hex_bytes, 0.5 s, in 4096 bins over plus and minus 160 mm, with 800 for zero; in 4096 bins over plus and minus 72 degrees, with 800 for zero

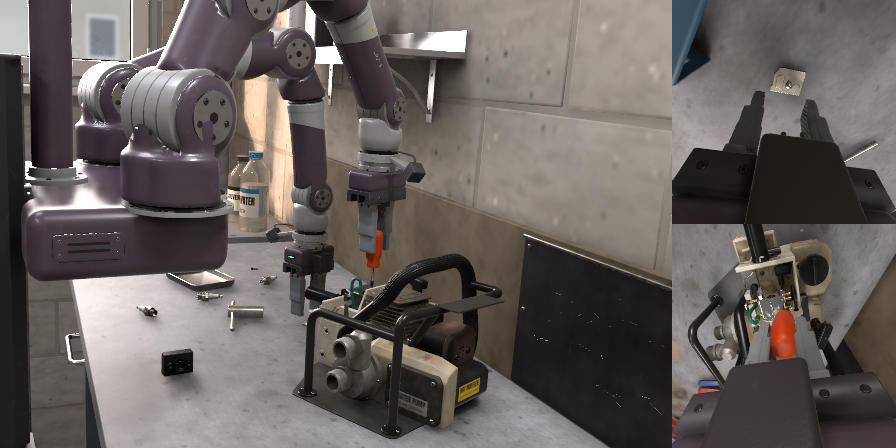R 79 277 1224, 1 100 1, 68 -2 74, 25. L -33 461 1437, 0 100 -1, -68 -1 -74, 42. Base. Camera 1394, 1 20 98, 100 -5 0

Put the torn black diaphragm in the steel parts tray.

7F9865761800800800FFF80680B7108008008008DB800800800
